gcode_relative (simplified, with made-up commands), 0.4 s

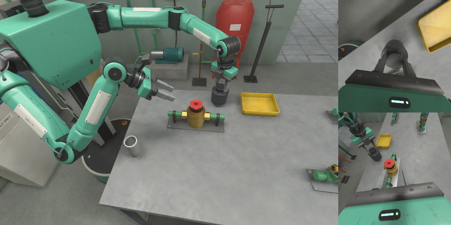R 636 71 247, 60 52 -61, 66 -75 1, 42. L 726 352 107, 0 0 -100, 96 -27 0, 46. Base. Camera 937 -292 673, -44 50 -75, 81 58 -9

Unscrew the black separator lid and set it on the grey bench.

T1 G91 G1 X22.7 Y56.7 Z-35.1 A-0.9 B1.6 C0.3 S41.9
T2 G91 G1 X-0.9 Y0.1 Z-17.3 A-0.1 B0.2 C-0.8 S71.8
